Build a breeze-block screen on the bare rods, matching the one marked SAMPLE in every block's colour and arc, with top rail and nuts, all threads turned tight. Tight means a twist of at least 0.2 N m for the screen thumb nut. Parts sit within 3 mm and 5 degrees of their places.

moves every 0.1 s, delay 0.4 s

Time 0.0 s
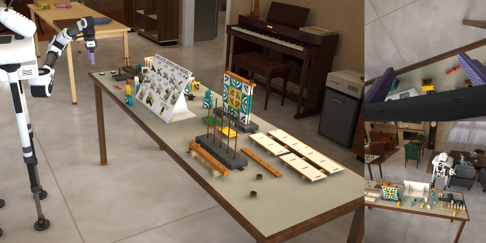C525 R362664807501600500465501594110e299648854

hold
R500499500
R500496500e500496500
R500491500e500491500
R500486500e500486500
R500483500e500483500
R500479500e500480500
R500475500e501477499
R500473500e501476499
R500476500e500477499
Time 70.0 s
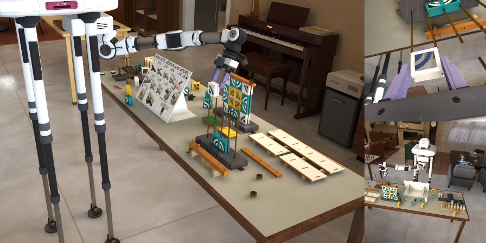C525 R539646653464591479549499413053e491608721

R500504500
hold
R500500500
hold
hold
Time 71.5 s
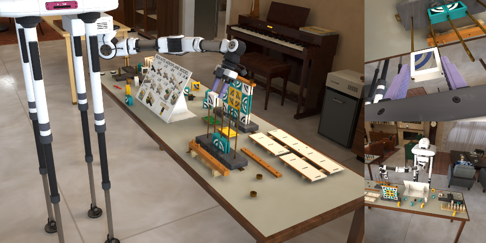C525 R538661653463591480549500413053e493617724

R500537501
R500528501
R500521501
R500519501
R500520501500500500500
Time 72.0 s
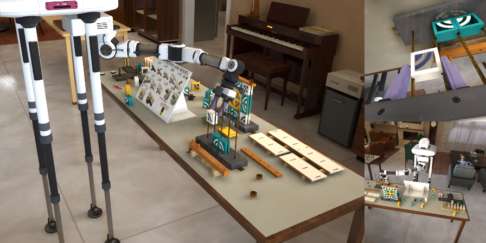C525 R538683653463591480549501413053e493628724

R501522501
R501521501
R501516500500500499500
R501509501
hold
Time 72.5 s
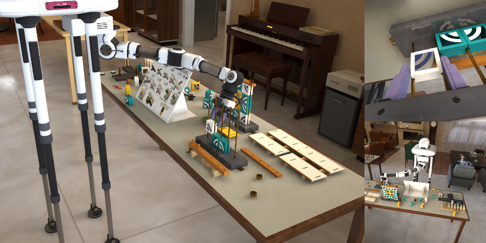C525 R538694653463591480549500413053e492633723

hold
R501501501501500500517
hold
hold
hold
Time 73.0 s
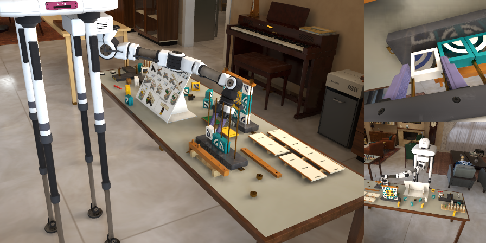C525 R538700653463591479549499413053e492635723

hold
hold
hold
hold
R505493506500500500503
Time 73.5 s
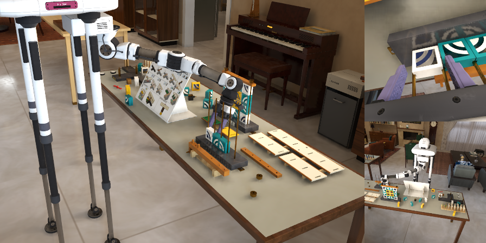C525 R538700653463591480549500413070e492635723

R511484513
R512476521
R506473524
R502469529
R499465532
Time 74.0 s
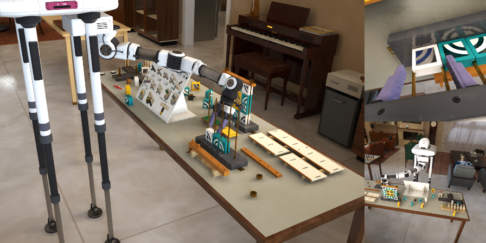C525 R540699654464591480549500413070e492634723

R497459539
R495455544
R494451546
R494450546500500501500
R493451548
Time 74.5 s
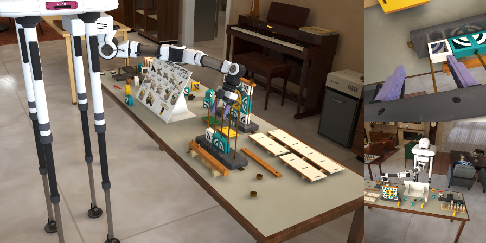C525 R542683668464591480549500413073e494626740

R493453550500501501500e488472538
R493458554500502500500e484467539
R493464557500504499500e480464538
R492474562500506499500e478473539
R492482565500507498500e475475539
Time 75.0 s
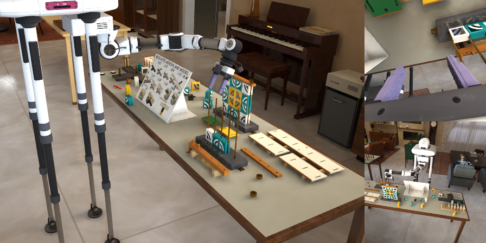C525 R539659692464591479549500413073e490614762

R492491568500508498500e473481539
R491496569500509497500
R491500569500510498500
R492500569500510497500
R492501568500510497500e473489527
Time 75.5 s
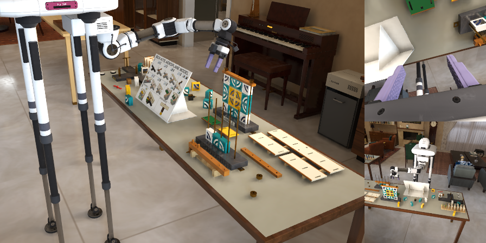C525 R535644722465592482541498409073e478599782

R492500569501510497500e473488524
R491499569501510498500e474493522
R492500569500510498500
R492501569500510498500
R491501568501510498500
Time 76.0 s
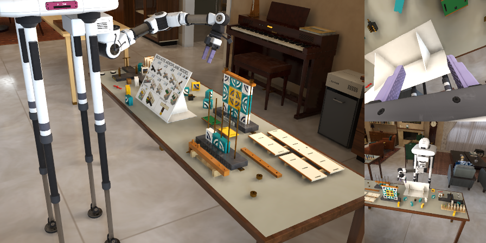C525 R531644757468594488525496403073e465596798

R491501568501511497500
R492505568501513497500
R493516565501522496500
R494530559503532496500
R496544545504541496500
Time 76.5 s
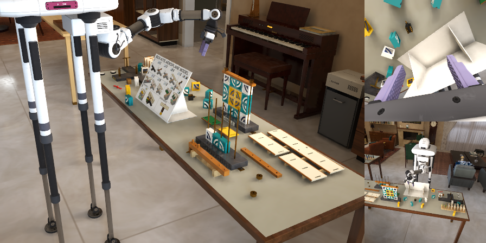C525 R527644792470595494507496400073e454596807

R499554531505546497500
R501559517506549500500
R502559509508549502500
R502556505508544504500
R501550506508538505500
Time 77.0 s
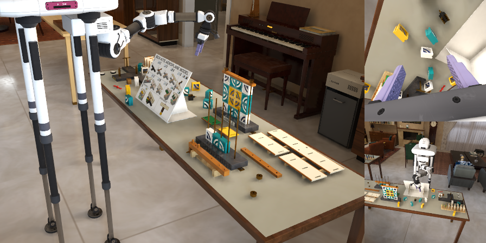C525 R524658820478597510458500409073e446603814

R501541506507530505500
R501533505506522504500
R501529506504516504500
R500527508503513504500
R500525510503509502500
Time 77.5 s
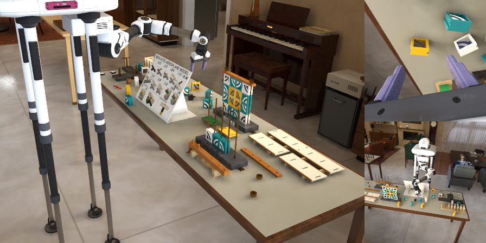C525 R524687825491593537405504469073e443611818

R499521510502505501500
R499512507
hold
hold
hold
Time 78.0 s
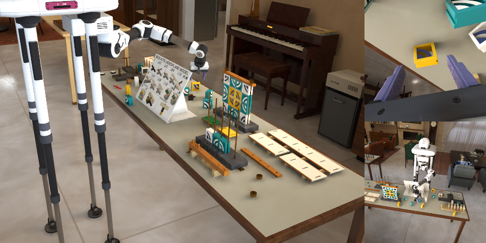C525 R524701829495590543401500489073e444617818

R500507503500500500495
R500514507
R500519509500499500500
R500517509
R500515509
